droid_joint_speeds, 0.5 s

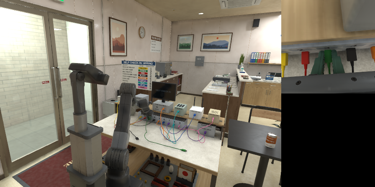R joints -20 40 76 -19 33 33, 723 136 50, 55 1 -83, 2 -100 0, 15. Torso joints 331. Base. Camera -555 -516 656, 83 50 -24, 51 -86 2

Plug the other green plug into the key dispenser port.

[0.00, 0.00, -0.01, 0.02, 0.02, -0.02, 0.76, 0.000, -0.001, 0.000, 0.000]
